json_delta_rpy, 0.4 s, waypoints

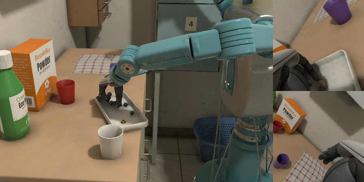R 457 35 348, 0 0 -100, 100 0 0, 96, tips 15 -12 123, 21 106 124, 4 106 125. L 610 325 7, 4 -3 -100, -75 66 -5, 11, tips 17 -29 107, 18 -65 108, 6 -43 74. Camera 474 1185 474, 5 -90 -43, -100 -6 1

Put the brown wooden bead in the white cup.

{"right": {"position": {"x": 0.0, "y": 0.1, "z": 0.0}}, "left": {"position": {"x": 0.2, "y": 0.2, "z": -5.5}, "thumb": {"thumb_x": 0.0, "thumb_y": -0.3, "thumb_z": 0.2}, "index": {"index_x": -0.2, "index_y": 0.4, "index_z": 0.1}, "middle": {"middle_x": -0.3, "middle_y": 0.0, "middle_z": 0.6}}}
